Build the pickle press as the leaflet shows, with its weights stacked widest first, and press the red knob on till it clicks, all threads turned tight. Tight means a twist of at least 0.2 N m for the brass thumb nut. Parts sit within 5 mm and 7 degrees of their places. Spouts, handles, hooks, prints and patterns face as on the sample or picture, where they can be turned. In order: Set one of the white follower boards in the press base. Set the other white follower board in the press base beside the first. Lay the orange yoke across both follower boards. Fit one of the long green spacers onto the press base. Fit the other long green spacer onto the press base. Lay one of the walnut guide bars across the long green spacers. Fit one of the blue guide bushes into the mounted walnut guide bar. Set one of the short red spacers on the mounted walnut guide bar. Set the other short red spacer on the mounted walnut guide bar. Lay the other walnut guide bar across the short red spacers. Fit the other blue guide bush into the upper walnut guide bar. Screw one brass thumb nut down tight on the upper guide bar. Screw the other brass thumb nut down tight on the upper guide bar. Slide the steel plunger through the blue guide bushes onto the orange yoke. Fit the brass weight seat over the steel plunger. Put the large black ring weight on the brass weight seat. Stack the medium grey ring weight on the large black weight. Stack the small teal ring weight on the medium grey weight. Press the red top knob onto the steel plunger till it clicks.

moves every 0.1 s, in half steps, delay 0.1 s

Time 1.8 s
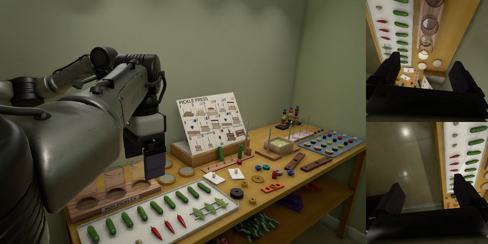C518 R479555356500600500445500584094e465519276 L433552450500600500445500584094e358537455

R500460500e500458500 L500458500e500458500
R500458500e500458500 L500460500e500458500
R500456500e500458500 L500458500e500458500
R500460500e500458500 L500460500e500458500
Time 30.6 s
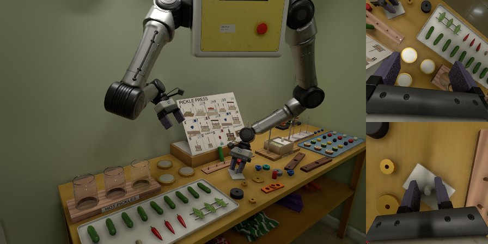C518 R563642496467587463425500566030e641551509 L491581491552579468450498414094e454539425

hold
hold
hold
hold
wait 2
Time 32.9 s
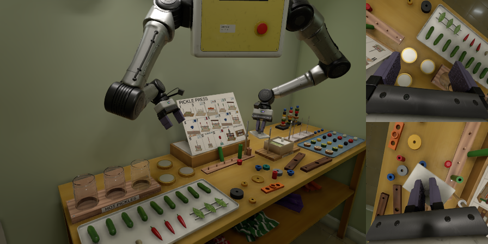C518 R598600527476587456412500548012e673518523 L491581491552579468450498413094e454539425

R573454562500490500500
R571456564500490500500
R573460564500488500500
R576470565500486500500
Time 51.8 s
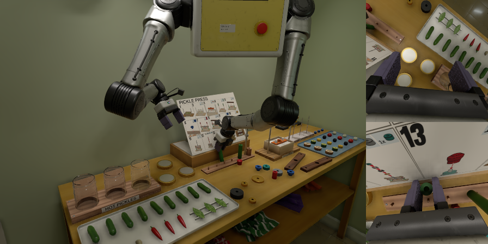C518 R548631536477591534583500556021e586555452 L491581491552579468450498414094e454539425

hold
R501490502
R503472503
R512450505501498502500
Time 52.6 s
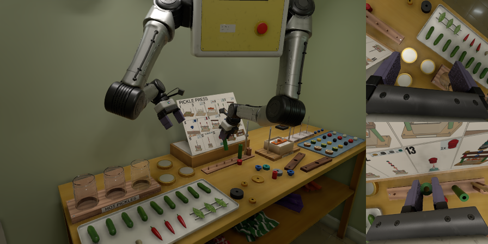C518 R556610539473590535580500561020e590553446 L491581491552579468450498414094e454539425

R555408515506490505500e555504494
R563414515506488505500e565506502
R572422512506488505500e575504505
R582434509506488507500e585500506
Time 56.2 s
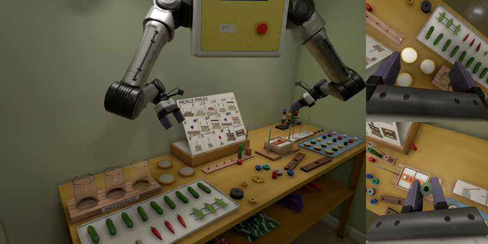C518 R660585579436571531543500590020e666537488 L491581491552579468450498414094e454539425

R500514500
R500512500
R500512500
R500512500
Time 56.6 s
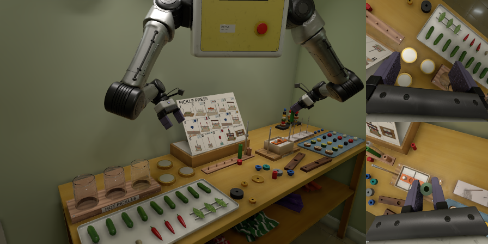C518 R660588579436571531543500590020e666538488 L491581491552579468450498414094e454539425

R500512500
R500512500
R500512500
R500512500
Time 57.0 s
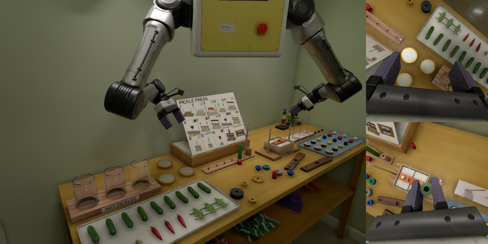C518 R660591579436571531543500590020e665539489 L491581491552579468450498414094e454539425

R500508500
R500504500
hold
hold
R500520500
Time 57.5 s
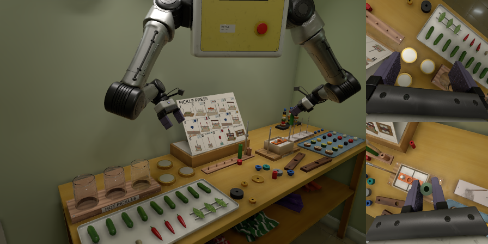C518 R660592579436571531543500590020e664539489 L491581491552579468450498414094e454539425

R500540500
R498554501
R500562500
R500566500
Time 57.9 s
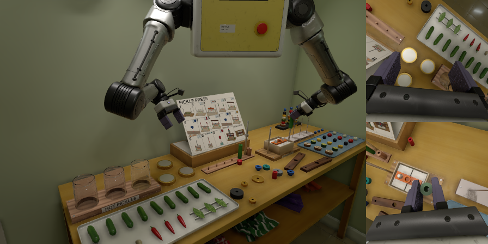C518 R660601579436571531543500590020e660542494 L491581491552579468450498414094e454539425

R500566500
R500564500
R500564500
R500562500
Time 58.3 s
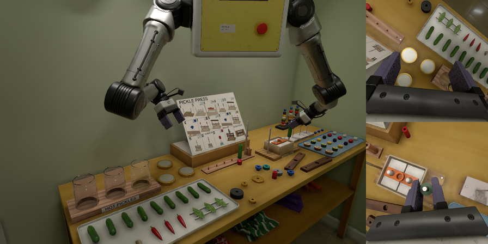C518 R660616578436571531543500590020e655544503 L491581491552579468450498414094e454539425

R501554502
R500538500
R500520500
R500510500
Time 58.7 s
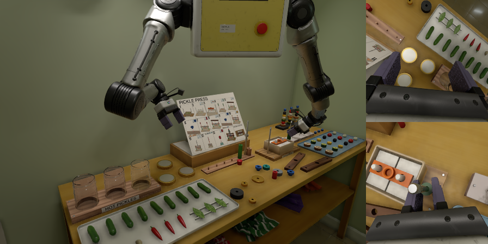C518 R660626579436571531543500590020e652544512 L491581491552579468450498414094e454539425

hold
hold
hold
R499500498500500500512
hold
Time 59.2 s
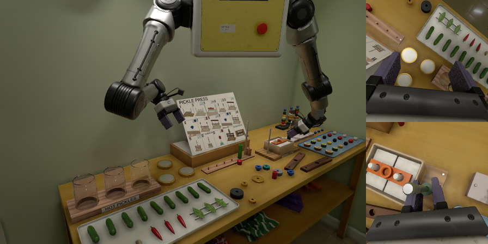C518 R660627579436571531543500590020e652544512 L491581491552579468450498414094e454539425

hold
hold
hold
hold
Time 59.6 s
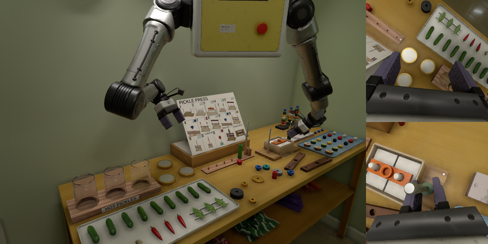C518 R660627578436571531543500590032e652544512 L491581491552579468450498414094e454539425

R506494498
R517482493
R526472488
R531466485
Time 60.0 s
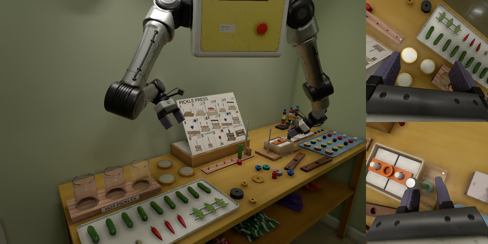C518 R663624577436571531543500590032e654544508 L491581491552579468450498414094e454539425

R530456489500502500508
R525444495
R514428498501504502500
R497412497501508502500
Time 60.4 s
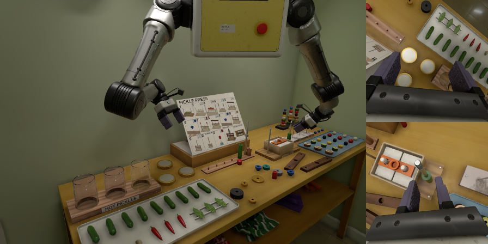C518 R668613576437571531544500590032e660542498 L491581491552579468450498414094e454539425

R473412485500508500500
R444424473500508500500
R424444462501508502500
R414466457501506502500
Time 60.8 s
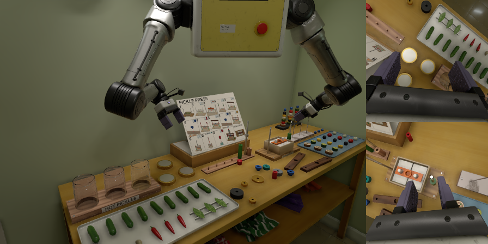C518 R660595571439571535550500587040e662541478 L491581491552579468450498414094e454539425

R407480454501506502500e482502424
R405488453501506502500e477504430
R406492451501504502500e468508434
R407494453501504502500
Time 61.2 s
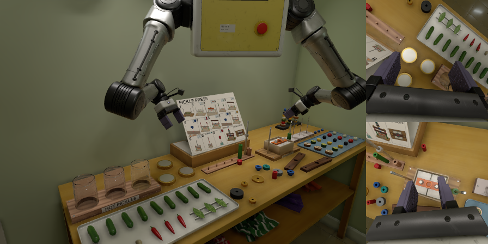C518 R640591561441571538554500584040e657542463 L491581491552579468450498414094e454539425

R405496453500506500500
R405498453500506500500
R407504453501506502500
R409512452501506502500
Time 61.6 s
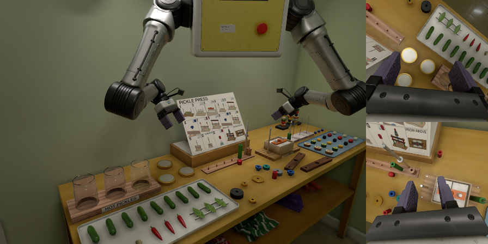C518 R620590551442571541557500582040e647544450 L491581491552579468450498414094e454539425

R411526453500506500500
R414540457500506500500
R422552461500506500500
R428564463500506500500
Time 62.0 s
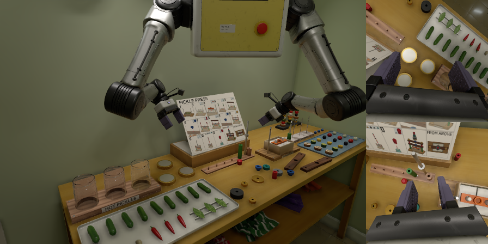C518 R600597541444571543561500579040e632546441 L491581491552579468450498414094e454539425

R438574468500504500500
R448580474500504500500
R461570482500504500500
R474550489500504500500
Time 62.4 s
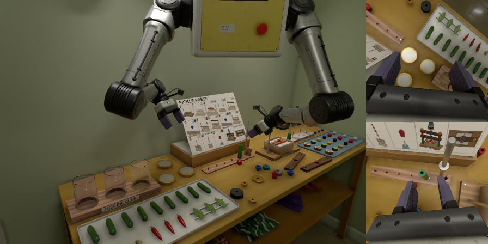C518 R587614534446571546564500577040e620549439 L491581491552579468450498414094e454539425

R487528498
R494512500
hold
hold
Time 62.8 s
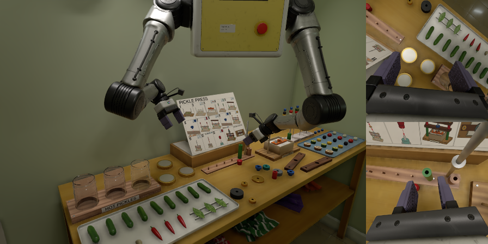C518 R584619534447571547565500576040e618549440 L491581491552579468450498414094e454539425

hold
R495510506
R487520512498500501500
R480526518
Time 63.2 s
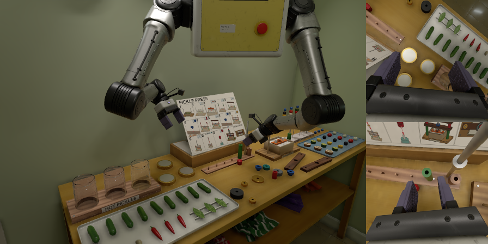C518 R584620534447571546565500576040e618550441 L491581491552579468450498414094e454539425

R478528519
R478528519
R480526516
R485520513
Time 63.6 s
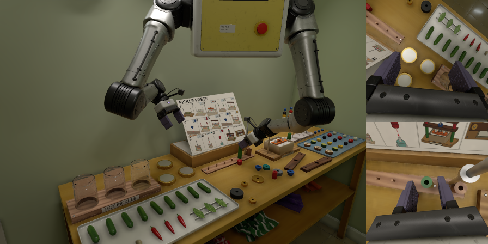C518 R578627539446571546565500576040e613554448 L491581491552579468450498414094e454539425

R490514509
R493508506
hold
hold
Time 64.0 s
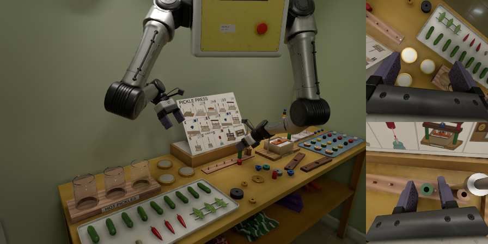C518 R577629540446571546565500576040e612555450 L491581491552579468450498414094e454539425

R502498499500500500460
hold
hold
hold
hold
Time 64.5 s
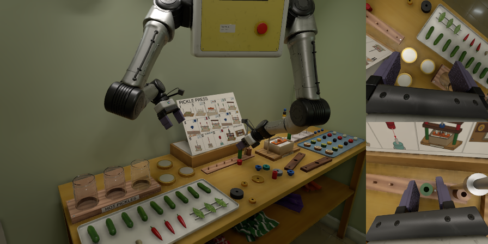C518 R577629540446571546565500576025e612555449 L491581491552579468450498414094e454539425

hold
R500498500
R500484500
R502468499
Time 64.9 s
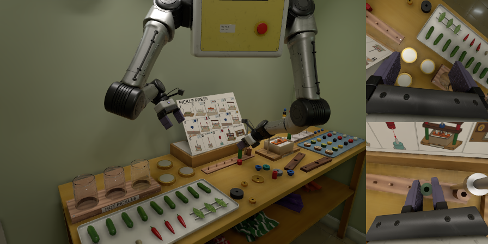C518 R577628540446571546565500576020e612555449 L491581491552579468450498414094e454539425

R508458498500494500500
R515456495500486500500
R538448487500480500500
R556440477500478500500
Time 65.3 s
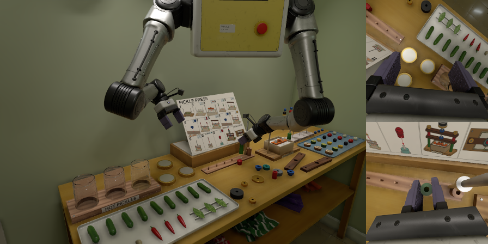C518 R580619540443571542560500580020e619552446 L491581491552579468450498414094e454539425

R568434469500480500500
R571432471501480502500
R573428478501476502500e603454496
R574424489500472500500
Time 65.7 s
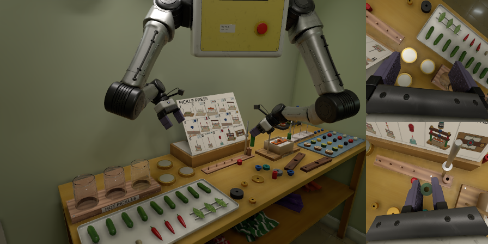C518 R594604533437571533546500589020e640544442 L491581491552579468450498414094e454539425

R571424506500472500500
R565426522501472502500
R560426541501472502500
R559428551500474500500
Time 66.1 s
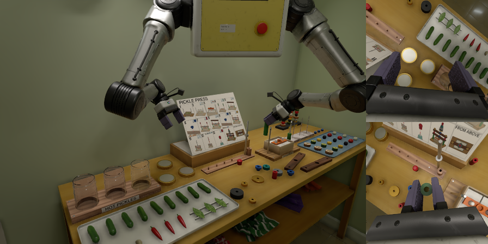C518 R610588536432571519526500596020e659535451 L491581491552579468450498414094e454539425

R559438558500474500500
R558454556500474500500
R555486546500472500500
R549516531500472500500
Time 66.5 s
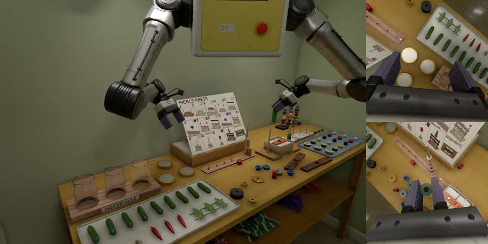C518 R623576548429571504506500600020e671531468 L491581491552579468450498413094e454539425

R534532515500480500500
R521534506500488500500
R508522500
R502508499
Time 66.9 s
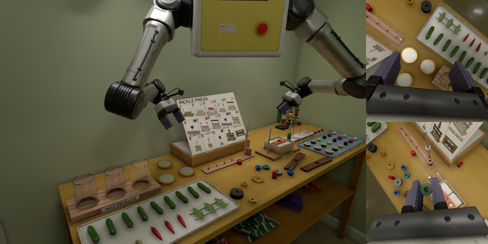C518 R629582551429570495493500600020e671531474 L491581491552579468450498414094e454539425

hold
R500500500
R498500501
R485502500
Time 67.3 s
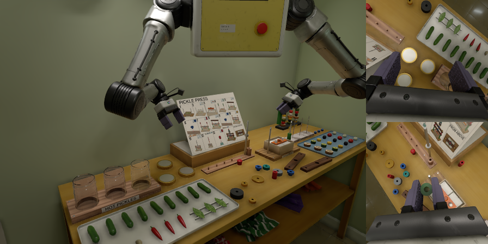C518 R629582551429570495493500600020e671531474 L491581491552579468450498414094e454539425

R472504498
R463506496
R462508497
R468510499
